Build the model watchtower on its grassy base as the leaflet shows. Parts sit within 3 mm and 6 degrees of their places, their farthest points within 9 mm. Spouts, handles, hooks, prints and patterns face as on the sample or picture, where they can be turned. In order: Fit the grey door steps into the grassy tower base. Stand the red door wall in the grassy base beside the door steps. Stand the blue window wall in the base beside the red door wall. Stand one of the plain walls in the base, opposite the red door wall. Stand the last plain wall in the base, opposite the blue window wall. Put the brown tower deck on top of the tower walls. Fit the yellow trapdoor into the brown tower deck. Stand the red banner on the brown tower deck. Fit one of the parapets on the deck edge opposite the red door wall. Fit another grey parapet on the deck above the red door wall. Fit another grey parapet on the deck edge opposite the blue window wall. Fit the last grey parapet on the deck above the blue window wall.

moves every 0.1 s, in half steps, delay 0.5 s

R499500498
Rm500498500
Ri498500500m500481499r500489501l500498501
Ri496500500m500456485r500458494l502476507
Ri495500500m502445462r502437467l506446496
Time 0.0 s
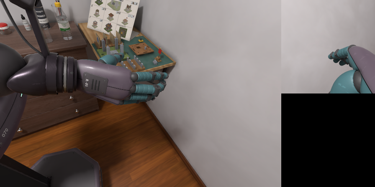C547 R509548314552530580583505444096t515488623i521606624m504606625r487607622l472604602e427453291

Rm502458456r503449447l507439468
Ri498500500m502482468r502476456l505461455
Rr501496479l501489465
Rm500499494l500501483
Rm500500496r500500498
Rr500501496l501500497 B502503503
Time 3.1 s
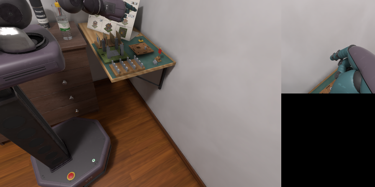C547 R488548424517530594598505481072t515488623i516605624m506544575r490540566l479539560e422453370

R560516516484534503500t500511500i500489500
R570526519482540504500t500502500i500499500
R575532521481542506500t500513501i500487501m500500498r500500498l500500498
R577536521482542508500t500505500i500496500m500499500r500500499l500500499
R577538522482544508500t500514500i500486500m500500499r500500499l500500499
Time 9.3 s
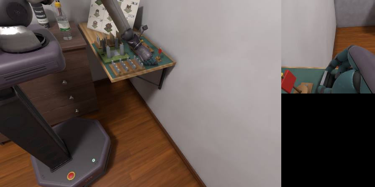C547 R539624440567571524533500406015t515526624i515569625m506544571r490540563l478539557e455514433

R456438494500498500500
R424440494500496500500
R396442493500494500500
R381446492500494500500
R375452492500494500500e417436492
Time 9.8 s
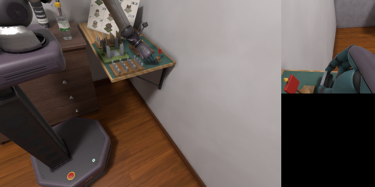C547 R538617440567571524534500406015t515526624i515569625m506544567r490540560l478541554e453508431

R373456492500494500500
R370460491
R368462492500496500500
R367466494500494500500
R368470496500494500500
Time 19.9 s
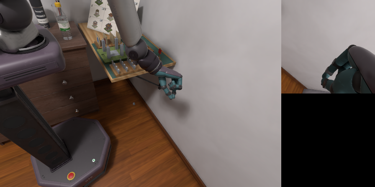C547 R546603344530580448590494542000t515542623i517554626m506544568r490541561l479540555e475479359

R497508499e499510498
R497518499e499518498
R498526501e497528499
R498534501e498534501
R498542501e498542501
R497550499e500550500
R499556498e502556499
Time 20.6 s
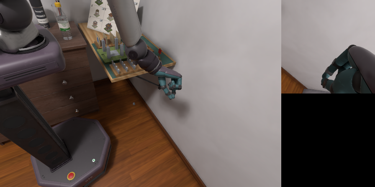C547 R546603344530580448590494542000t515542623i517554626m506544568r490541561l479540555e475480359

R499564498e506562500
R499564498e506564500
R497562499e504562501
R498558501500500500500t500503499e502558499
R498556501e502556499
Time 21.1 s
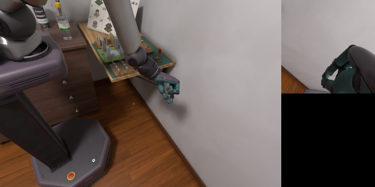C547 R546612345529580448590494542000t515542623i517554626m506544568r490541561l479540555e475489359

R498552501e500554500
R497552499e500554500
R497552499e500554500
R497552499e500554500
R497550499e498552501
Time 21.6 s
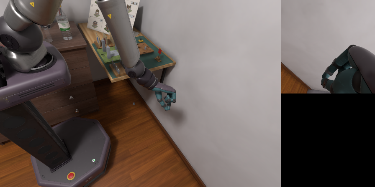C547 R546625344529580448590495542000t515542623i517554626m506544568r490541561l479540555e476502359

R500552500e500554500
R500552500e500554500
R500552500e500554500
R497552499e498552501
R497554499e500556500
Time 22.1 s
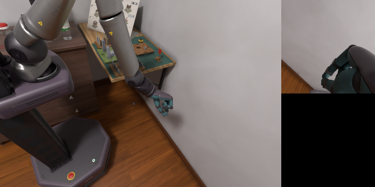C547 R546636344529580448590495542000t515542623i517554626m506544568r490541561l479540555e476513359

R498554501e500556500
R498554501e500554500
R498552501e498554501
R497554499e500556500
R499552498e500554500
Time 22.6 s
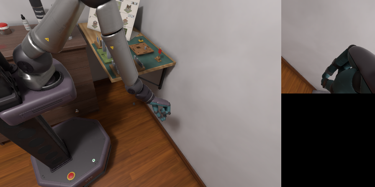C547 R546647344529580448590495542000t515542623i517554626m506544568r490541561l479540555e476524359

R500552500e500554500
R500554500e500554500
R498556501e500558500
R498558501e500558500
R497556499e500558500
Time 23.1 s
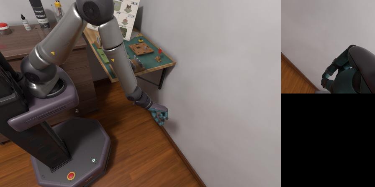C547 R546659344529580448590495542000t515542623i517554626m506544568r490541561l479540555e476536359

R497556499e500556500
R497554499e500556500
R500554500e500554500
R500552500e498554501
R500554500e500556500
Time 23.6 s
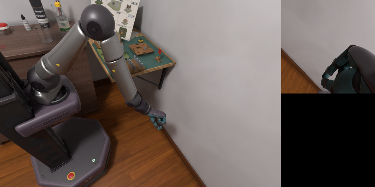C547 R546670344529580448590495542000t515542623i517554626m506544568r490541561l479540555e476547359

R498554501e500556500
R498552501e500554500
R497552499e500554500
R499552498e500554500
R499552498e500554500
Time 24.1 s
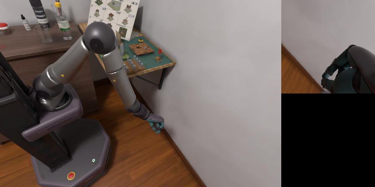C547 R546682344529580448590495542000t515542623i517554626m506544568r490541561l479540555e476559359

R500550500e498552501
R498544501e494548502
R498536501e492542501
R498528501e494532500
R498520501e496522501
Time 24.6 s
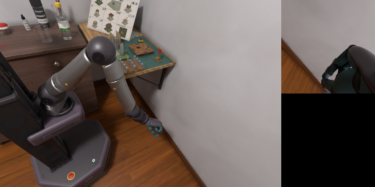C547 R546693344529580448590495542000t515542623i517554626m506544568r490541561l479540555e476570359

hold
hold
hold
R499500498
hold
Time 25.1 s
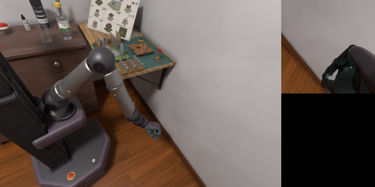C547 R546701344529580448590495542000t515542623i517554626m506544568r490541561l479540555e475578359

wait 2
R500502500
R500506500
R498514501e500514500
R498524501e498524501
R498534501e498536501
R499542498e498544501
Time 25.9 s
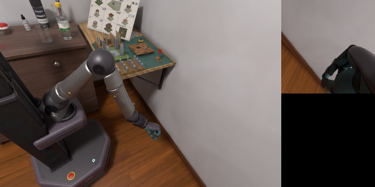C547 R546702344529580448590495542000t515542623i517554626m506544568r490541561l479540555e475578359

R499552498e500552500
R499560498e504560499
R498566501e508564499
R498562501e506560500
R498556501e502556499
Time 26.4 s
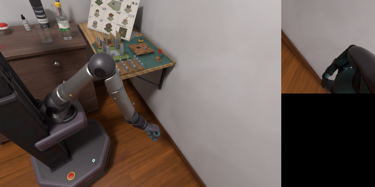C547 R546708344529580448590495542000t515542623i517554626m506544568r490541561l479540555e475584359

R500554500e502556499
R500552500e500554500
R500554500e500556500
R500554500e500556500
R500554500e500554500
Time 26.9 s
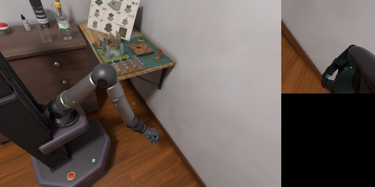C547 R546720344529580448590495542000t515542623i517554626m506544568r490541561l479540555e476594359

R499552498e498552501
R497554499e500554500
R498552501e498554501
R498554501e500556500
R500552500e500554500
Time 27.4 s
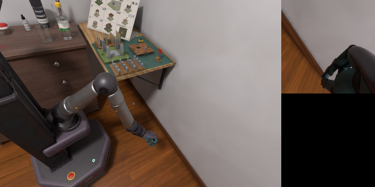C547 R546731344529580448590495542000t515542623i517554626m506544568r490541561l479540555e476605359

R500552500e500554500
R500554500e500554500
R500556500e500556500
R500558500e500558500
R500556500e500558500
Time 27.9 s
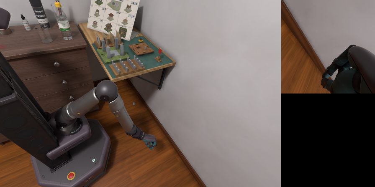C547 R546743344529580448590495542000t515542623i517554626m506544568r490541561l479540555e476619359

R497556499e500556500
R497552499e500554500
R497552499e500552500
R500550500e498552501
R500552500e500554500
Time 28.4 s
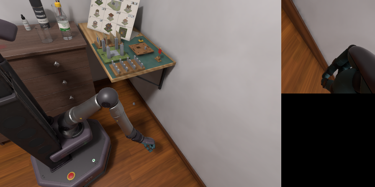C547 R546755344529580448590495542000t515542623i517554626m506544568r490541561l479540555e476631359

R500552500e500554500
R500552500e500552500
R500552500e500554500
R500550500e498552501
R500544500e494548500
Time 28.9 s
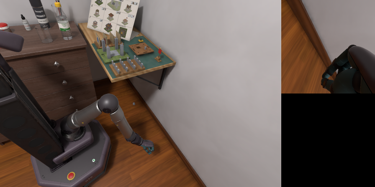C547 R546765344529580448590495542000t515542623i517554626m506544568r490541561l479540555e476640359

R500536500e490540501
R500526500e492530501
hold
hold
R498502501
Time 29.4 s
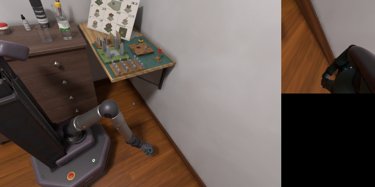C547 R546777344529580448590495542000t515542623i517554626m506544568r490541561l479540555e476653359

hold
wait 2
R498504526500494500500t500502499i500498499
R497508554499490498500t500494501i499506501m500500502r500500501l500499501
R495514590497482497500t500480501i498519501m500500504r500499503l501499503
R494518612496478495500t500472500i498526500m500500506r500499505l501498503
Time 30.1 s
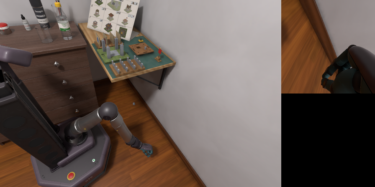C547 R546780344529580448590495542000t515542623i517554626m506544568r490541561l479540555e475656359

R490522628496474495500m500499504l501499503
R490522632496474495500m500500502l500500502
R487522635496472495500t500496500e512524559
R487522635496472495500e510526560
R485522636496472495500t500501500i500499500e508528561
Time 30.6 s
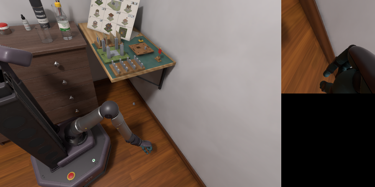C547 R546782356535579449587494550016t515526625i515570627m506544572r490540564l479539558e476658365

R482524635496472495500t500501500e507530563
R482524633496472495500
R480524634496472495500i500499500
R479524632496472495500
R477524632496470495500t500501501i500499500
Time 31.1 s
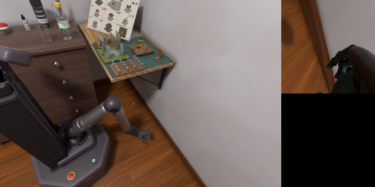C547 R544787384547576455575493566033t515514624i515580626m506544574r490540566l479539560e478663378

R475526633498470494500
R473526634497470492500e496540558
R471526632496472495500
R470526630496472495500
R468526631496470495500
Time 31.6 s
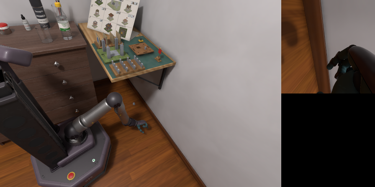C547 R540792412557573463560493580032t515514624i515579626m506544574r490540566l479539560e478669392

R466528630496470495500
R465528628496470495500
R463526629498470494500e484546552
R463528627498470494500e483548550
R461528627496470495500e483550548
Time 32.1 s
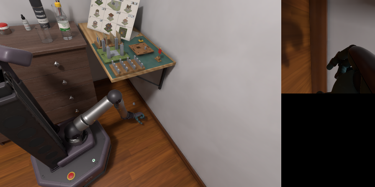C547 R535797440567570474542494590031t515515625i515579626m506544574r490540566l479539560e476677405

R458528626496470495500
R456528627496470495500
R454528625496470495500
R453528624498470494500
R453528622498470494500
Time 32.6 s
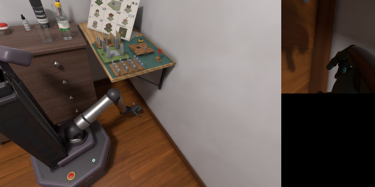C547 R528803467574566487522495597031t515515625i515579626m506544574r490540566l479539560e472686416

R453528617498470494500e473560539
R458524601496474495500e479554530
R466518579499480496500e482544523
R479510549499486498500
hold
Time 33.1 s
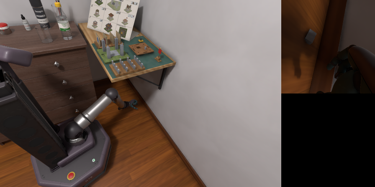C547 R519809494577563501501498600031t515515625i515579626m506544574r490540566l479539560e466697427

hold
R498500501
hold
hold
hold
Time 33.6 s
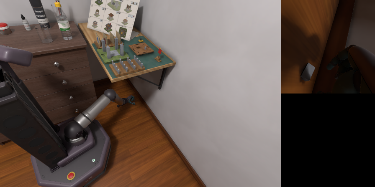C547 R513813509578561510487500599031t515515625i515579626m506544574r490540566l479539560e462705432

hold
R502498499
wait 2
R500508500t500503499i500497499
R500520500t501507499i501493499m500500498r500501498l500500498
R497532499t500502500i500497500m499500500r500501500l501500500
R498536501t500505500i500495500m500500498r500500498l500500499
R497534499t500499500i500501500m500500501r500500501l500500501
R500530500i500501500l500500501
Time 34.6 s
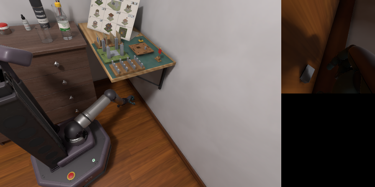C547 R513814509578562511487500599031t515515625i515579626m506544574r490540566l479539560e462705431

R500520500m500500502
R500514500
R500506500
hold
hold
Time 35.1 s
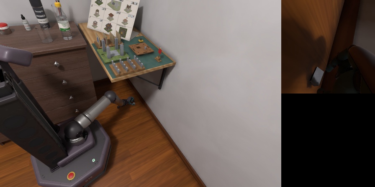C547 R513820509578562510487500599023t515520624i515573625m506544573r490540565l478539559e462712432

hold
Rt500505500i500496500
hold
R500500500i500496500
Rt500504500i500496500
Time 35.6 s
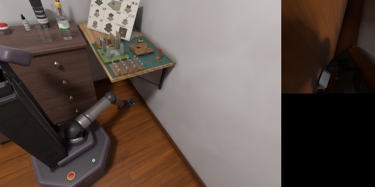C547 R513823509578561511487500599025t515519624i515575625m506544574r490541566l478539560e462714432

Ri500496500
Rt500503500i500496500
Rt500501500i500498500
Rt500506499i500494499m500500498r500500498l500500498
Rt501508498i501492498m500500497r500500497l501500497
Rm500500497
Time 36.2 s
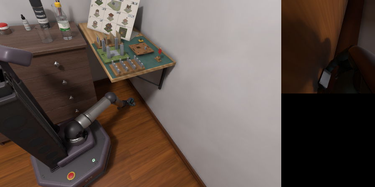C547 R513823509578562510487500599017t515525624i515570625m506544574r490541566l478539560e462714432

Rt500509498i501491498m500500497r500500497l501501497
Rm500500497r500500497
Rm500500497l501500498
Rt501509498m500500497r500500497l500500498
hold
R500494500m500500497r500501497l500500498
R500490500
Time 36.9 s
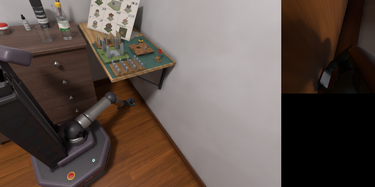C547 R513823509578562511487500599015t515526624i515568625m506544570r490540562l479540556e462714432

R500482500m500500497r500501498l500501498
R500476500
R500468500
R500460500m500501499r500501499l500501499
R500464500
